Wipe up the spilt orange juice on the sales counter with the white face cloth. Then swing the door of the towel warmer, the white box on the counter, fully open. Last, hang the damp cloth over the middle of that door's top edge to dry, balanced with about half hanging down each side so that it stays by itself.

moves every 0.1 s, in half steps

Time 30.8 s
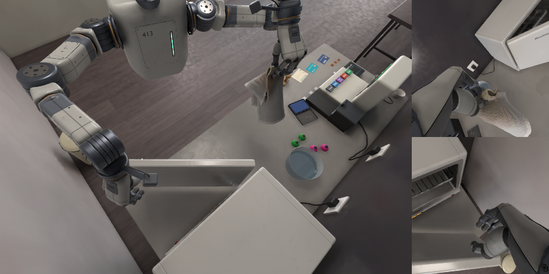C564 R459644282524588541464547419032t515524624i521570625m504571626r487571622l473573609e406597331 L560617368500600501464499593000t516463624i522449626m503452624r488453622l472451610e568615437

R509584492520476503500
R508570511514484503500
R505546526510492502500
R502526537506498500500
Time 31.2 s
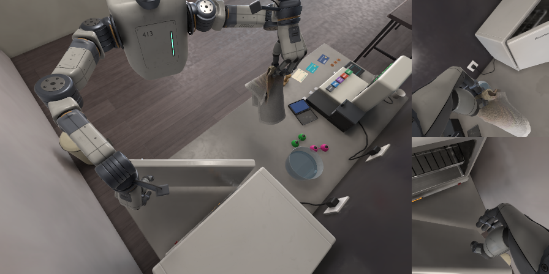C564 R461657285518583552472555422032t515524624i521570625m504571626r487571622l473573609e411604329 L560617368500600501464499593000t516463624i522449626m503452624r488453622l472451610e568615437

R501512541503504500500
R500506544
R503504547501506501500
R507504557503510500500
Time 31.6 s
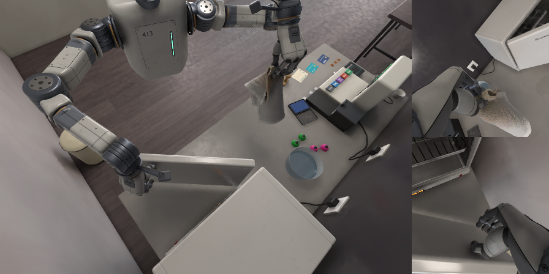C564 R461658295520583552468556423031t515525624i521570625m504571626r487571622l473573609e404605330 L560617368500600501464499593000t516463624i522449626m503452624r488453622l472451610e568615436

R507504565504514499500
R511504570504516499500t500499500
R517506575506516497500
R524506583506516497500
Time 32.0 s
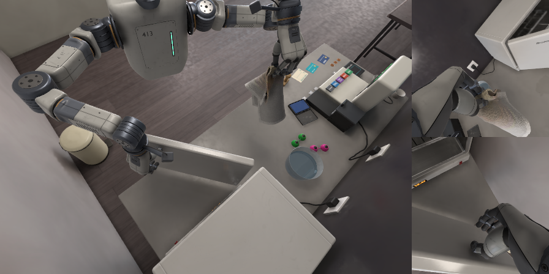C564 R465659311528581552461559429032t515524624i521570625m504571626r487571622l473573609e398605331 L560617368500600501464499593000t516463624i522449626m503452624r488453622l472451610e568615436

R529506585506518497500
R538506586506520497500
R541506580506520497500
R542504570504518499500
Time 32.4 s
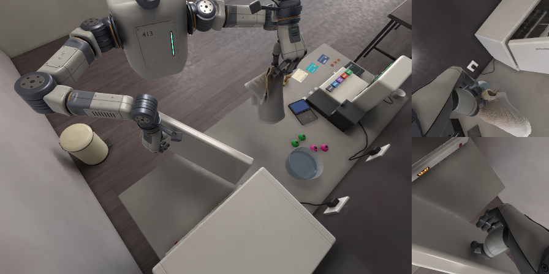C564 R473660329537579550452562438032t515524624i521570625m504571626r487571622l473573609e399605331 L560617368500600501464499593000t516463624i522449626m503452624r488453622l472451610e568615436

R545502565501518499500
R547500558500518500500
R546500553500518500500e548488495
R546500550500518500500
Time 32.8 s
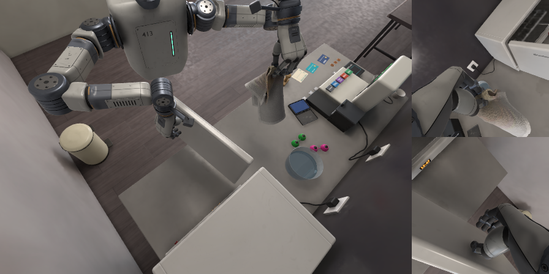C564 R484661342543579544444562445031t515524624i521570625m504571626r487571622l473573609e408604329 L560617368500600501464499593000t516463624i522449626m503452624r488453622l472451610e568615436

R544500546500516500500
R540500542500514500500
R535500539500512500500
R533498537500512500500
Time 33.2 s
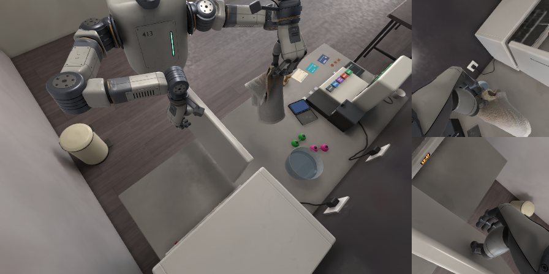C564 R492661351548579539439562450032t515524624i521570625m504571626r487571622l473573609e419602329 L560617368500600501464499593000t516463624i522449626m503452624r488453622l472451610e568615437

R530498535501510499500
R529500530501510499500
R526500527500508500500
R525500523500508500500
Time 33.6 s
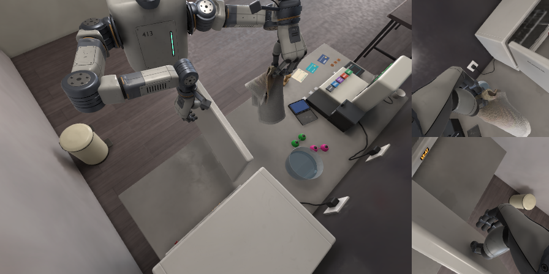C564 R499661357550579536436562455032t515524624i521570625m504571626r487571622l473573609e427602330 L560617368500600501464499593000t516463624i522449626m503452624r488453622l472451610e568615437

R522500520500508500500
R519500517500506500500
R515500513500504500500
hold
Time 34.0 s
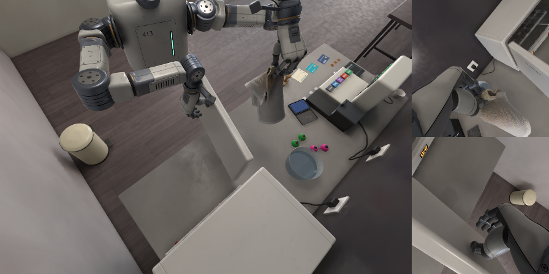C564 R503661361552579533434562458032t515524624i521570625m504571626r487571622l473573609e433602332 L560617368500600501464499593000t516463624i522449626m503452624r488453622l472451610e568615437

R501500501
R500500500
hold
hold
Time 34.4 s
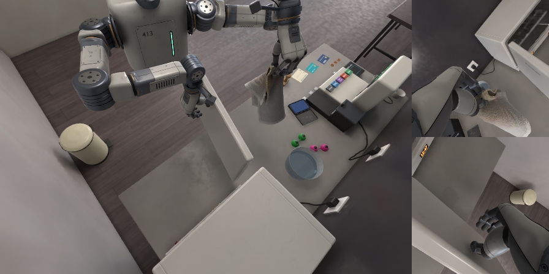C564 R503661361552579534434562458032t515524624i521570625m504571626r487571622l473573609e433602332 L560617368500600501464499593000t516463624i522449626m503452624r488453622l472451610e568615437

R501500501
R504500502
R508500503
R510500504
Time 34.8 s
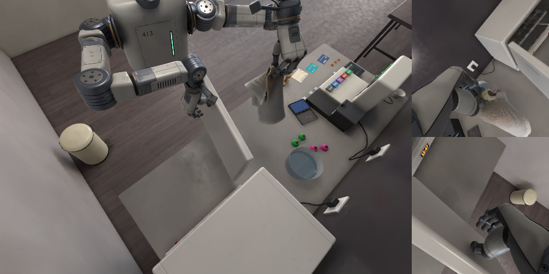C564 R504661361552579534434562458032t515524624i521570625m504571626r487571622l473573609e434602332 L560617368500600501464499593000t516463624i522449626m503452624r488453622l472451610e568615437

R513500505
R511500503
R510500504
R510500504
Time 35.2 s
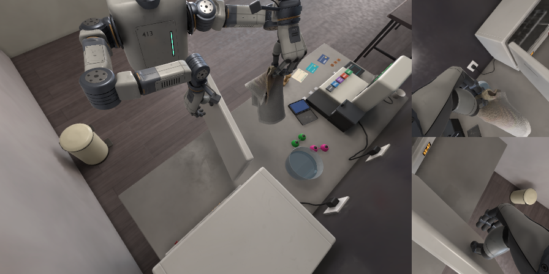C564 R506661362552579534434562458032t515524624i521570625m504571626r487571622l473573609e437602333 L560617368500600501464499593000t516463624i522449626m503452624r488453622l472451610e568615437

R510500504
R510500504
R513500505
R499500499
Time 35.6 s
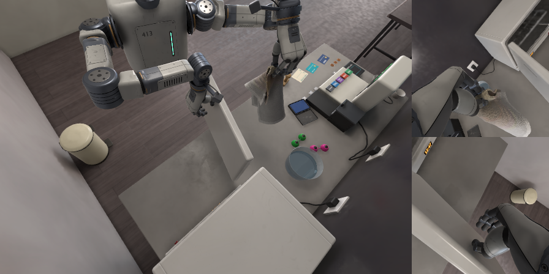C564 R508660362552579534434562458027t514528623i521570625m504571626r487571622l473573609e439602334 L560617368500600501464499593000t516463624i522449626m503452624r488453622l472451610e568615437

R496502498t501494501
Rt501495501
hold
hold
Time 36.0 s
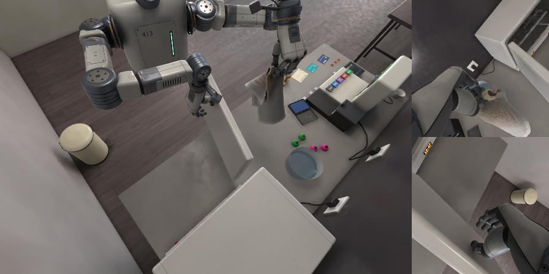C564 R507661362552579534434562458031t515525624i521570625m504571626r487571622l473573609e438602333 L560617368500600501464499593000t516463624i522449626m503452624r488453622l472451610e568615437

hold
hold
Rt500496501
hold
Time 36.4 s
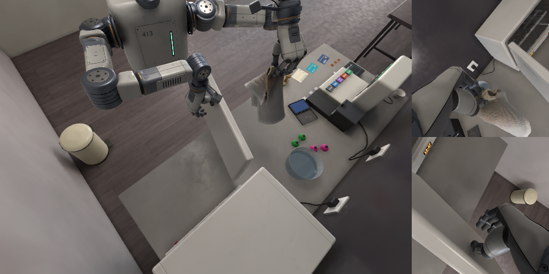C564 R507661362552579534434562458031t515525624i521570625m504571626r487571622l473573609e438602333 L560617368500600501464499593000t516463624i522449626m503452624r488453622l472451610e568615437

hold
hold
Rt500495501
hold
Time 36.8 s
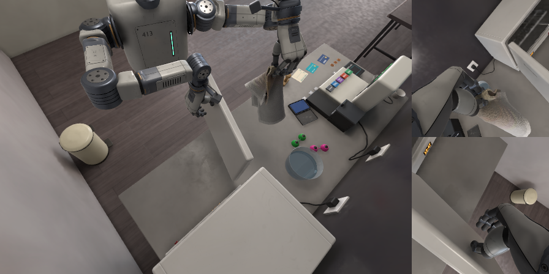C564 R507661362552579534434562458031t515525624i521570625m504571626r487571622l473573609e438602333 L560617368500600501464499593000t516463624i522449626m503452624r488453622l472451610e568615437

hold
hold
Rt500495500
R493500498t500494500
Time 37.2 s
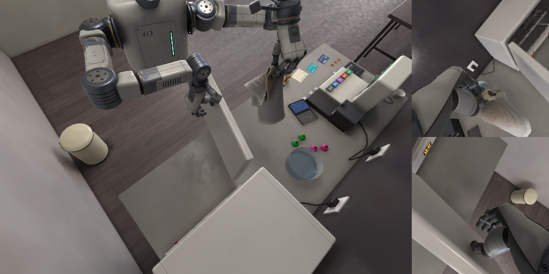C564 R507661362552579534434562458032t515524624i521570625m504571626r487571622l473573609e438602333 L560617368500600501464499593000t516463624i522449626m503452624r488453622l472451610e568615437

R472500491
R447500479t500498500 L493500498
R421500467t500503500 L478498491e503498489
R410498461t500504500 L462498484e503492477
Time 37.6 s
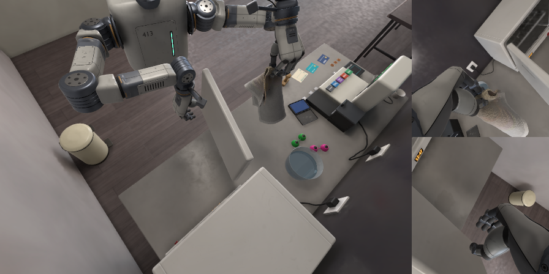C564 R493661357552578533434562458034t515521625i521570625m504571626r487571622l473573609e426602330 L557617367500600501464499593000t516463624i522449626m503452624r488453622l472451610e568615435

R409496457 L445498478e504488463
R413494453501500501500 L431498472
R418492446 L420498466
R419488442 L412500463499500501500
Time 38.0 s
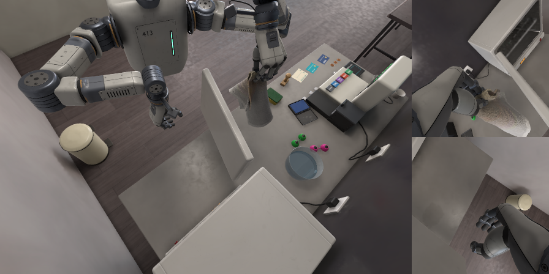C564 R475659346552578534434562458032t515523625i521570625m504571626r487571622l473573609e403602330 L541616360500600501464499593000t516463624i522449626m503452624r488453622l472451610e568613422

R419486439 L409500463
R421486440 L413500464e488420473
R422486439 L417504466e489402494
R423486440 L419510470e481418480
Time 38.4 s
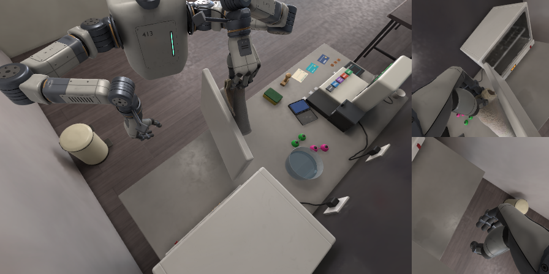C564 R457656332552578534434562458032t515523625i521570625m504571626r487571622l473573609e384604336 L522617353501600500464500593000t516463624i522449626m503452625r488453622l472451610e565602411

R425486439 L424516470e474448458
R433488445 L431526472e473468454
R450492459 L438534476e473484451
R467494474 L441546479e473498448
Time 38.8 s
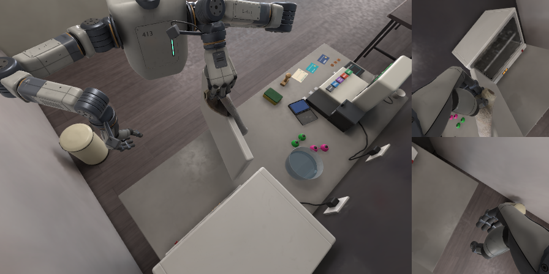C564 R444653322552578534434562458032t515523625i521570625m504571626r487571622l473573609e374605343 L507623347500600500464500593000t516463624i522449626m503452624r488453622l472451610e559593401

L448556481
R499500499 L459562484
L468570487501500501500
R500500500 L479572492
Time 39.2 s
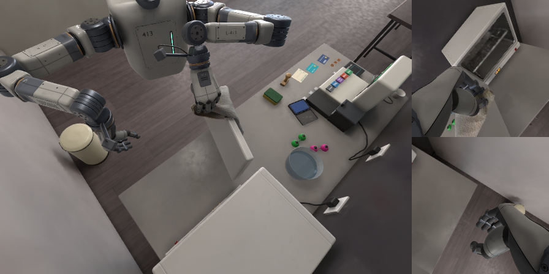C564 R443653321552579534433562458032t515523625i521570625m504571626r487571622l473573609e373605343 L499638343500600501464499593000t516463624i522449626m503452624r488453622l472451610e554597391

L492574497
L501574501
L508570503
L510556504
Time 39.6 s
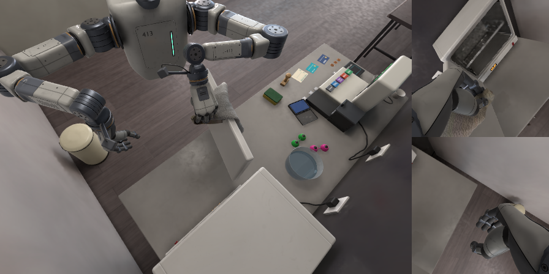C564 R443653321552579534433562458032t515523625i521570625m504571626r487571622l473573609e373605343 L499654344500600500464500593000t516463624i522449626m503452624r488453622l472451610e555606390

L508540503e508518509
L506524503e507508507
Le504500504
L501502501
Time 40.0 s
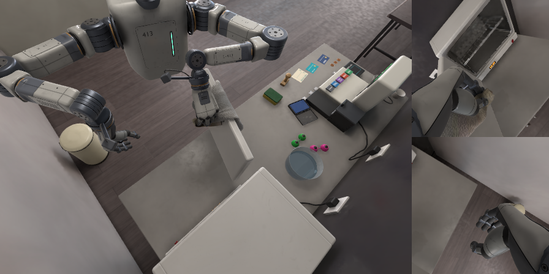C564 R443653321552579534433562458032t515523625i521570625m504571626r487571622l473573609e373605343 L500658344500600500464500593000t516463624i522449626m503452624r488453622l472451610e556609391

hold
hold
hold
hold
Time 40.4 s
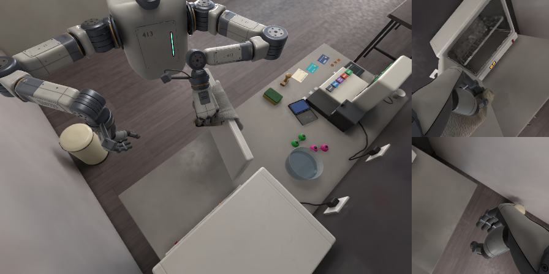C564 R443653321552579534433562458032t515523625i521570625m504571626r487571622l473573609e373605343 L500658344500600500464500593000t516463624i522449626m503452624r488453622l473451610e556608391

hold
hold
hold
hold
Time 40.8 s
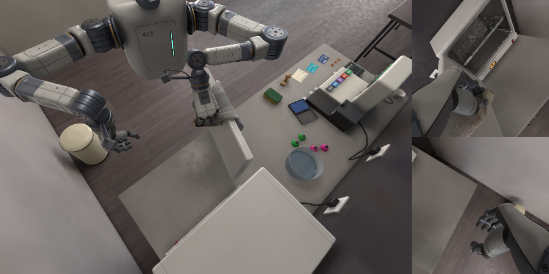C564 R443653321552579534433562458032t515523625i521570625m504571626r487571622l473573609e373605343 L500658344500600500464500593000t516463624i522449626m503452624r488453622l473451610e556608391

hold
hold
hold
hold
